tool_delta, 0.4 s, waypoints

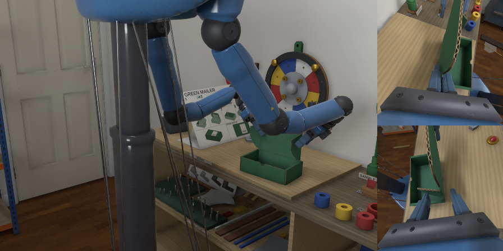R 457 519 1498, -47 78 42, 67 0 75, 50. L 323 519 1632, 50 75 -45, -66 0 -75, 7. Base. Camera 685, 0 29 96, 100 0 0

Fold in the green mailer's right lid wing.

R522507519500506500460 L500500502500500499493 B500500500
